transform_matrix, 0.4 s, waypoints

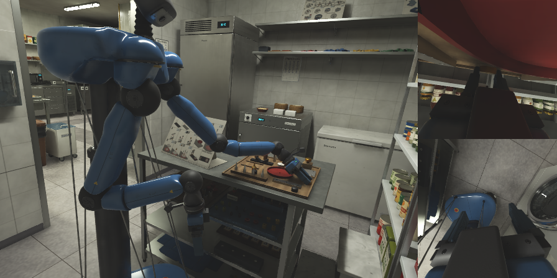R 269 -215 828, 15 0 -99, 8 -100 1, 94. L 798 216 887, 69 -41 -60, 51 86 0, 35. Base. Camera 290 -914 1383, -1 96 -26, 100 2 5
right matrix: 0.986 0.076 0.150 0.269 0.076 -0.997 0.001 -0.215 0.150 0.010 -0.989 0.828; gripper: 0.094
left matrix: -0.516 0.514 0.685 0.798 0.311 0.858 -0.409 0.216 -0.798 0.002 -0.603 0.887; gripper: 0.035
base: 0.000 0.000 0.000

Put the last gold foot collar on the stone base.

right matrix: 0.986 0.076 0.150 0.268 0.076 -0.997 0.001 -0.215 0.150 0.010 -0.989 0.828
left matrix: -0.516 0.513 0.686 0.794 0.310 0.858 -0.408 0.231 -0.798 0.002 -0.602 0.944; gripper: 0.000
base: 0.000 -0.001 -0.001
